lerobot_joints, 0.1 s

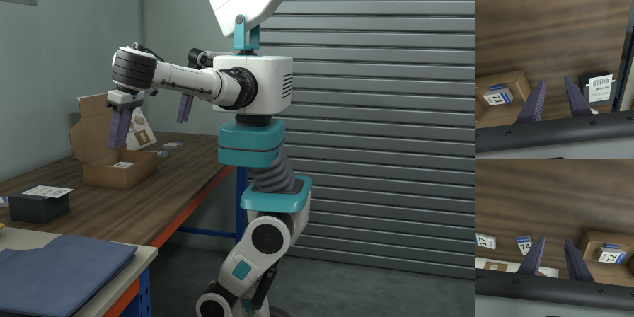R joints 110 65 -97 130 -90 87 -115, 401 -250 197, 26 0 -97, 0 100 0, 40. L joints 115 64 -102 130 -89 84 -115, 402 249 197, 26 0 -97, 0 100 0, 40. Torso joints 330. Base. Camera -283 1360 483, 26 -93 -25, -96 -27 3
{"right_j1.pos": 110.3, "right_j2.pos": 64.8, "right_j3.pos": -96.9, "right_j4.pos": 130.3, "right_j5.pos": -89.7, "right_j6.pos": 87.0, "right_j7.pos": -114.7, "right_grip.pos": 31, "left_j1.pos": 115.2, "left_j2.pos": 64.4, "left_j3.pos": -102.5, "left_j4.pos": 129.9, "left_j5.pos": -88.7, "left_j6.pos": 84.4, "left_j7.pos": -115.2, "left_grip.pos": 31, "t1.pos": 330.4, "forward.pos": 0.0, "left.pos": 0.0, "turn_left.pos": 0.0}

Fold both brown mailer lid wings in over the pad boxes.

{"right_j1.pos": 109.9, "right_j2.pos": 63.5, "right_j3.pos": -96.9, "right_j4.pos": 128.3, "right_j5.pos": -90.0, "right_j6.pos": 86.9, "right_j7.pos": -114.7, "right_grip.pos": 31, "left_j1.pos": 114.6, "left_j2.pos": 63.1, "left_j3.pos": -102.4, "left_j4.pos": 127.8, "left_j5.pos": -88.9, "left_j6.pos": 84.2, "left_j7.pos": -115.1, "left_grip.pos": 31, "t1.pos": 330.4, "forward.pos": -0.1, "left.pos": 0.0, "turn_left.pos": 0.0}
